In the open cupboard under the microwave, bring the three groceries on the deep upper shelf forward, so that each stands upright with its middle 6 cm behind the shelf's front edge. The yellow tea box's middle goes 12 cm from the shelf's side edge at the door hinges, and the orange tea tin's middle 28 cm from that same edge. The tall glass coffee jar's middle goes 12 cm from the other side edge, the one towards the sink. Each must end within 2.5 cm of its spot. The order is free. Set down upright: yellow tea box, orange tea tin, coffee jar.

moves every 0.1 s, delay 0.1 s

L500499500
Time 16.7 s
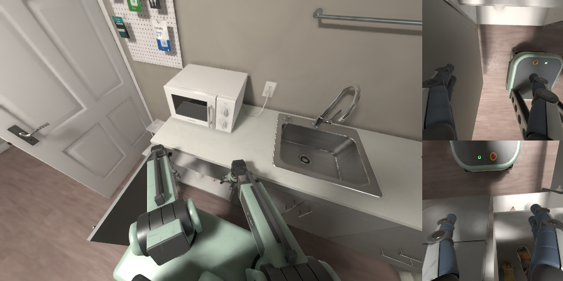C550 R535721337500600500407500537126t500425646i512574647m488574647e538650314 L430717357500600500593500463126t500575645i512426647m488426647e439647336

R500499499502500499500
R499498498504500496500
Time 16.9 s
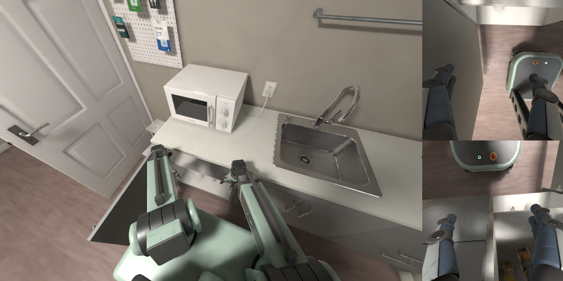C550 R535721337500600500407500537126t500425646i512574647m488574647e538650314 L430717357500600500593500463126t500575645i512426647m488426647e439647336

R498496497506500494500 L501499500
R497496497507499494500
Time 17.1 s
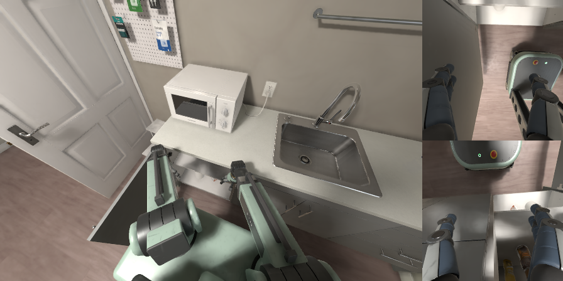C550 R535721337503600503407501537126t500425646i512574647m488574647e537650313 L430717357500600500593500463126t500575645i512426647m488426647e439647336

R498497497505499495500
hold
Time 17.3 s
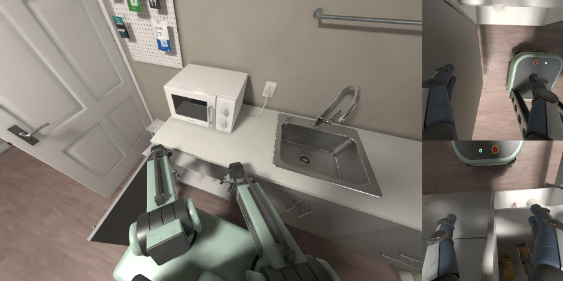C550 R534720336506600507407503537126t500425646i512574647m488574647e535649310 L430717357500600500593500463126t500575645i512426647m488426647e439647336

R500499499501500499500
hold
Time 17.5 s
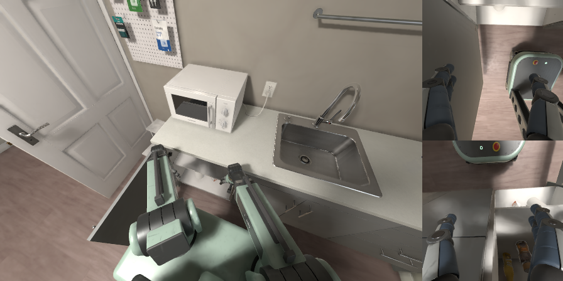C550 R534720336508599508407504537126t500425646i512574647m488574647e534649308 L430717357500600500593500463126t500575645i512426647m488426647e439647336

hold
hold
R500501501 L500501500
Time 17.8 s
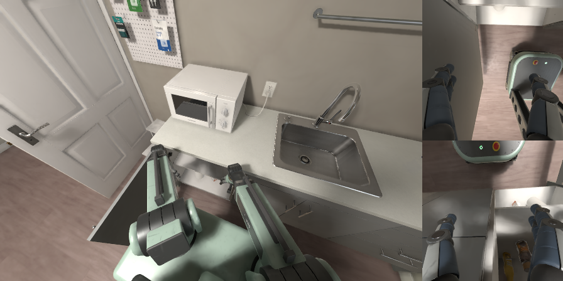C550 R534720336508599508407504537126t500425646i512574647m488574647e534649308 L430717357500600500593500463126t500575645i512426647m488426647e439647336

R500504501e500505500 L500504500e500505500
R500509500e500509500 L500509500e500510500
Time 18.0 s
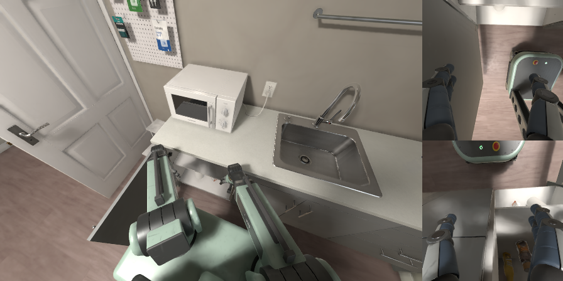C550 R534720336508599508407504537126t500425646i512574647m488574647e534649308 L430718357500600500593500463126t500575645i512426647m488426647e439647336

R501513500e500514499 L501513500e500514500
R501517500e500518499 L501516500e500518500
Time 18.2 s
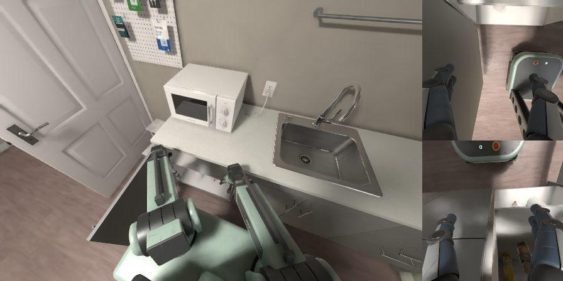C551 R533719340508599508407504537126t500425646i512574647m488574647e533648312 L429717361500600500593500462126t500575645i512426647m488426647e439646340

R501520500e500521499 L501520500e500521500
R501524500e500524499 L500523500e500524500
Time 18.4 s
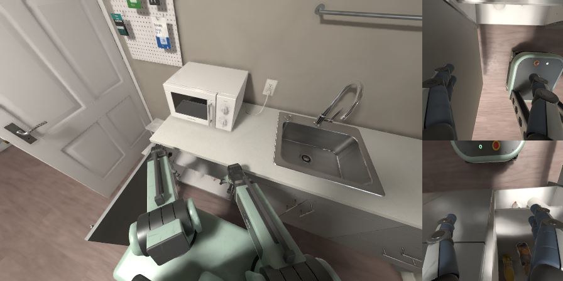C551 R537717337508599508407504537126t500425646i512574647m488574647e536646309 L433715358500600500593500462126t500575645i512426647m488426647e442643337

R500525500e500524500 L500525500e500525501
R500524500e500524500 L500524500e499524501
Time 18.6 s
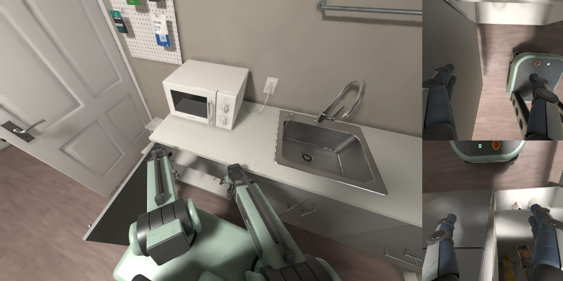C550 R535721334508599508407504537126t500425646i512574647m488574647e534649307 L431718356500600500593500462126t500575645i512426647m488426647e440646335

R500524500e500525499 L501524500e500525500
R501523500e500524499 L501523500e500524500
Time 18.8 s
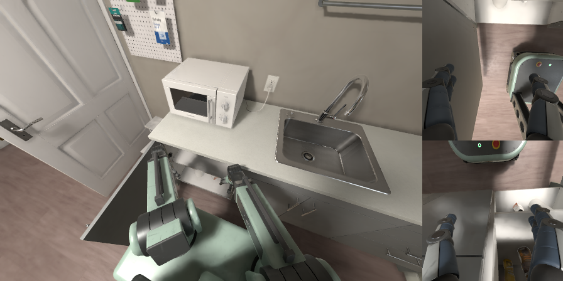C550 R535719340508599508407504538126t500425646i512574647m488574647e535647312 L431716361500600500593500462126t500575645i512426647m488426647e440645340

R501524500e500524499 L501523500e500525500
R501524500e500524499 L500523500e501525501
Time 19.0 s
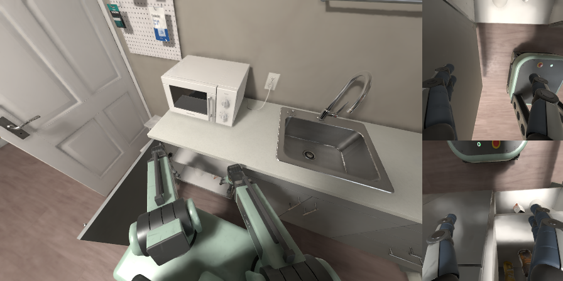C551 R533721331508599508408504538126t500425646i512574647m488574647e532649304 L429718353500600500592500462126t500575645i512426647m488426647e438647332

R500524500e500525499 L500524500e500525500
R500521500e500522499 L500522500e500523500
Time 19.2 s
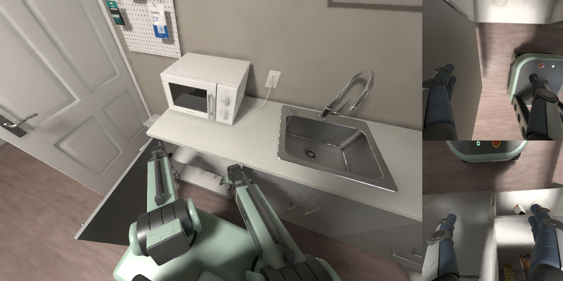C550 R532715339508599508407504536126t500425646i512574647m488574647e532643311 L428712359500600500593500463126t500575645i512426647m488426647e438641338

R500519500e500520499 L501519500e500520500
R500518500e500519499 L501518500e500520500
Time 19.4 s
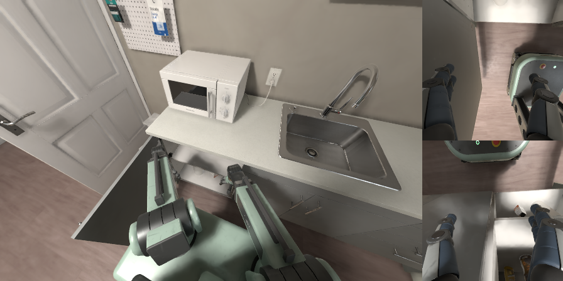C551 R534720336508599508407504538126t500425646i512574647m488574647e534648309 L431717358500600500592500462126t500575645i512426647m488426647e440646337

R501521500e500522499 L501521500e500522500
R501521500e500522499 L500521500e500523500
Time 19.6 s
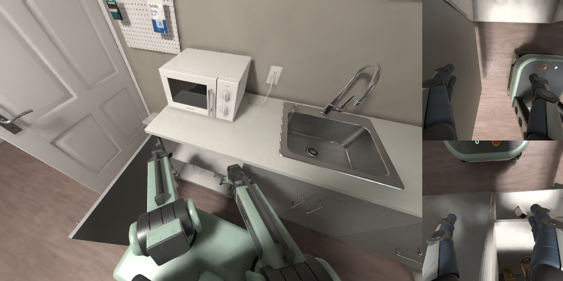C550 R532717334508599508407504538126t500425646i512574647m488574647e531645307 L428714356500600500593500462126t500575645i512426647m488426647e437643335

R501524500e500524499 L500523500e499525500
R500524500e500525499 L500523500e500524500
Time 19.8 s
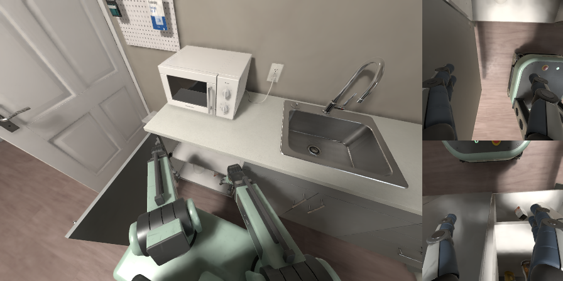C550 R538719337508599508407504536126t500425646i512574647m488574647e538647310 L434717357500600500593500463126t500575645i512426647m488426647e443645336

R500523500e500523499 L500522500e500524501
R500522500e500523499 L501522500e500523500
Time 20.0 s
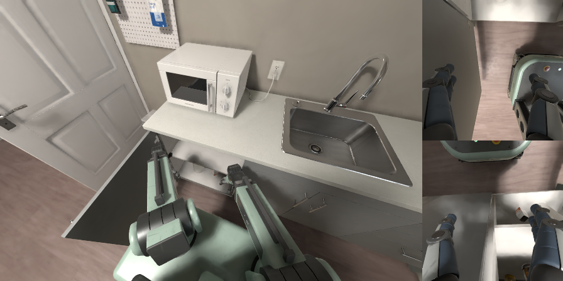C550 R534718337508599508407504538126t500425646i512574647m488574647e534646310 L430716359500600500592500462126t500575645i512426647m488426647e439644338

R500521500e500522499 L501521500e500523500
R501523500e500524499 L501524500e500525500
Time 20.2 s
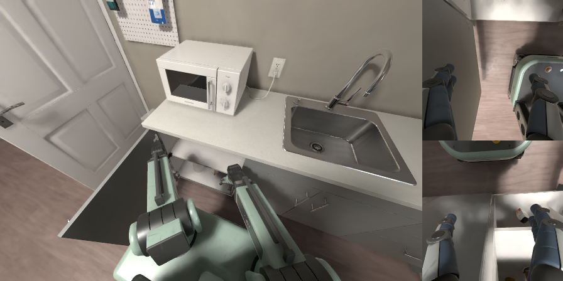C551 R536718335508599508407504538126t500425646i512574647m488574647e535646307 L432715357500600500592500462126t500575645i512426647m488426647e441643335

R501525500e500525499 L500524500e499526500
R501526500e500526500 L500525500e500526500
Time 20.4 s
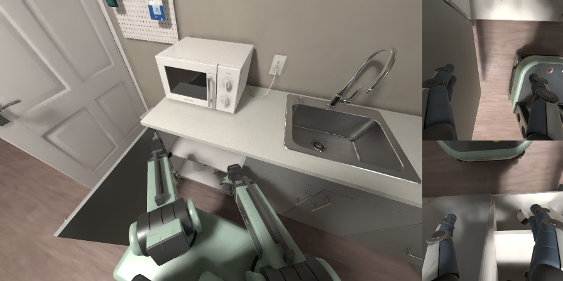C550 R531717338508599508407504538126t500425646i512574647m488574647e530645310 L427714360500600500593500462126t500575645i512426647m488426647e436642338

R500523500e500524499 L500523500e500524500
R500521500e500522499 L500521500e500522500
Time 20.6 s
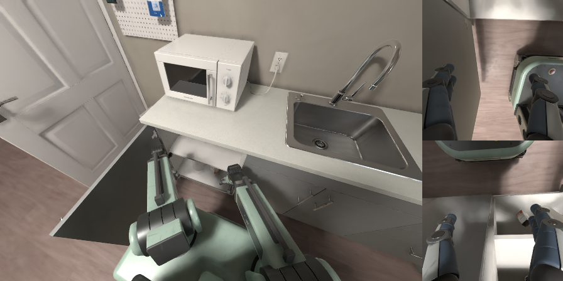C550 R534718340508599508407504538126t500425646i512574647m488574647e534646312 L430716362500600500592500462126t500575645i512426647m488426647e440644341

R500519500e500520499 L500519500e500521500
R500521500e500522499 L501521500e500522500
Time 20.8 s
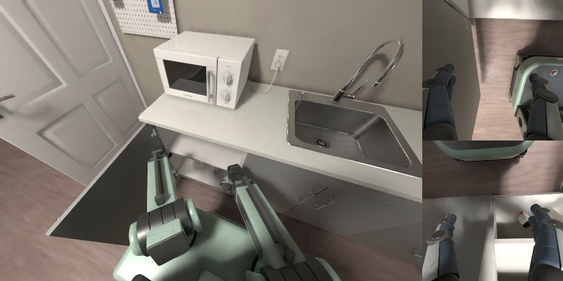C550 R534717340508599508407504536126t500425646i512574647m488574647e535646313 L430715361500600500593500463126t500575645i512426647m488426647e440643340

R500521500e500522499 L501521500e500522500
R500520500e500521499 L501520500e500521500
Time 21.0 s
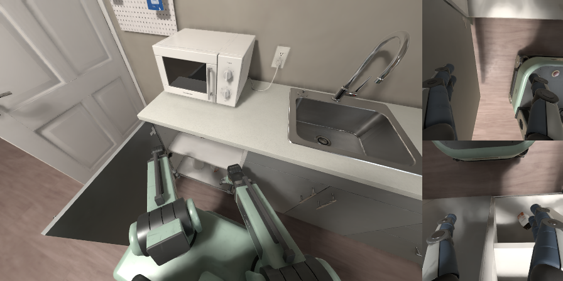C550 R530719336508599508407504537126t500425646i512574647m488574647e530648309 L426717357500600500593500463126t500575645i512426647m488426647e435646336

R501519500e500520499 L500519500e500521500
R501522500e500523499 L500522500e500523500
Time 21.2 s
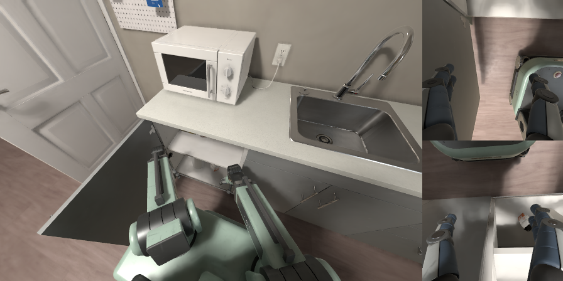C551 R529723331508599508408504538126t500425646i512574647m488574647e529651303 L426721353500600500592500462126t500575645i512426647m488426647e435649332

R501522500e500523500 L500522500e500523500
R500524500e500525500 L500523500e500525500
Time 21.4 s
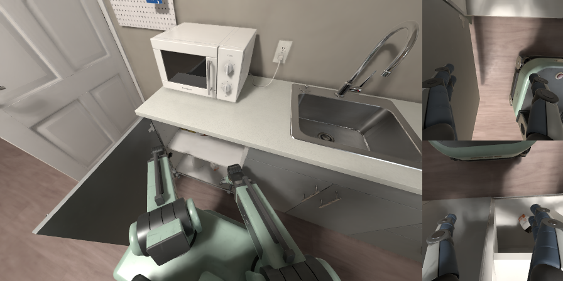C550 R532721338508599508407504536126t500425646i512574647m488574647e532649311 L428719359500600500593500463126t500575645i512426647m488426647e438647338

R500525500e500526500 L500524500e500526500
R500526500e500527499 L500526500e500527500
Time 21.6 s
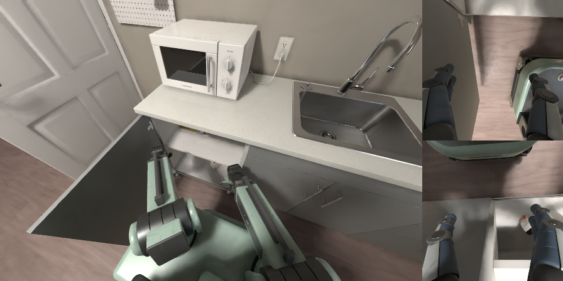C551 R534721335508599508408504538126t500425646i512574647m488574647e534649307 L431718357500600500592500461126t500575645i512426647m488426647e440647336

R500524500e500525500 L501524501e500525500
R500524500e500524500 L501524501e500525501
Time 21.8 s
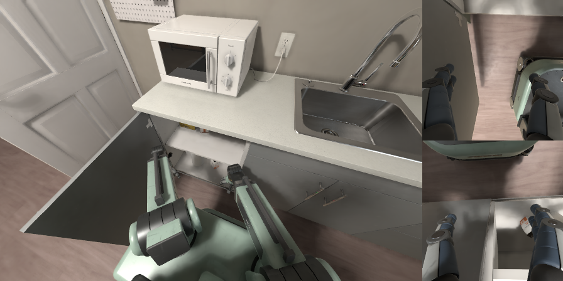C550 R535721337508599508407504538126t500425646i512574647m488574647e534650309 L431718358500600500593500462126t500575645i512426647m488426647e440648337

R500524500e500525500 L501523500e500524500
R501525500e500526499 L500524500e500526500
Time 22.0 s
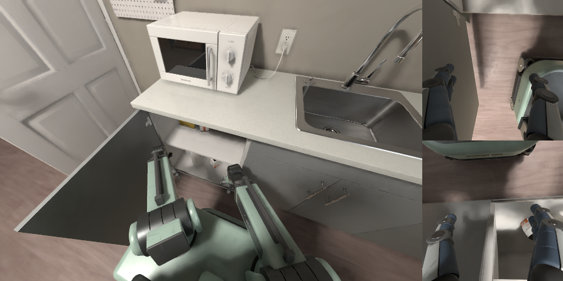C550 R531718336508599508408504538126t500425646i512574647m488574647e531646309 L428716358500600500592500462126t500575645i512426647m488426647e437644337

R501526500e500527499 L500526500e500527500
R501525500e500525500 L500525500e499526500
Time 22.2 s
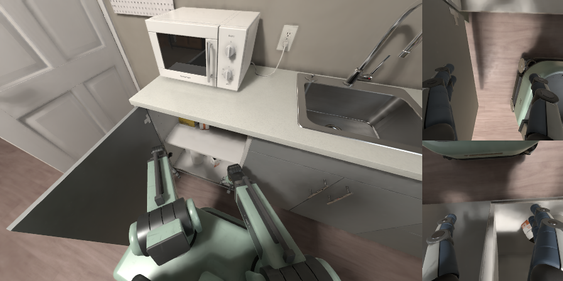C551 R534720336508599508408504538126t500425646i512574647m488574647e534649308 L431717358500600500592500461126t500575645i512426647m488426647e440646337

R500524500e500525500 L500524500e500525500
R500525500e500526500 L500525500e500526500
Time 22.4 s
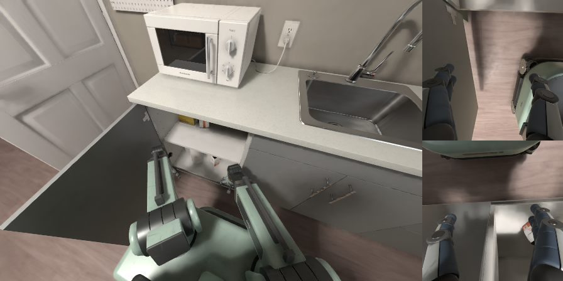C550 R533720342508599508408504538126t500425646i512574647m488574647e532648314 L429717364500600500592500462126t500575645i512426647m488426647e438646343

R500526500e500527499 L500525500e500527500
R500524500e500525499 L500524500e500526500
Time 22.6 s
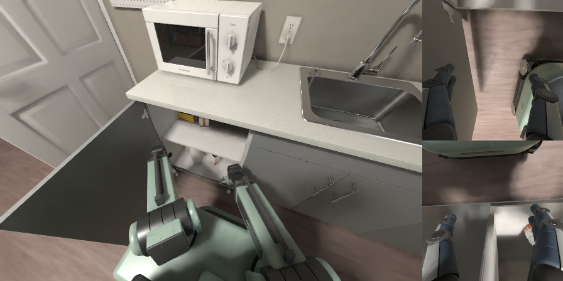C550 R536719338508599508407504537126t500425646i512574647m488574647e536646310 L432716359500600500593500462126t500575645i512426647m488426647e441644338

R500521500e500522499 L501521500e500523500
R500517500e500518499 L501517500e501519500
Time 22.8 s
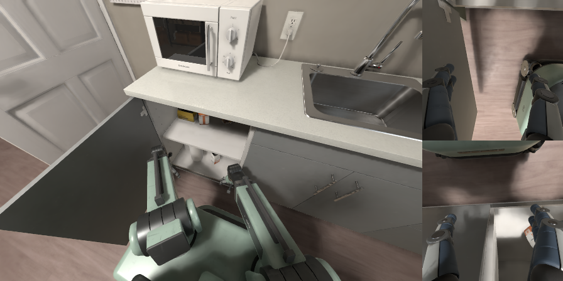C551 R530723333508599508407504538126t500425646i512574647m488574647e530651305 L426720355500600500593500462126t500575645i512426647m488426647e435649334

R500513500e500514499 L501513500e500515500
R500509500 L500508500
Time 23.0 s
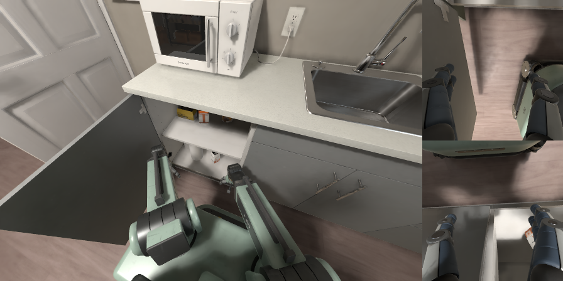C551 R533717334508599508407504537126t500425646i512574647m488574647e532645306 L429714355500600500593500462126t500575645i512426647m488426647e438643334

hold
hold
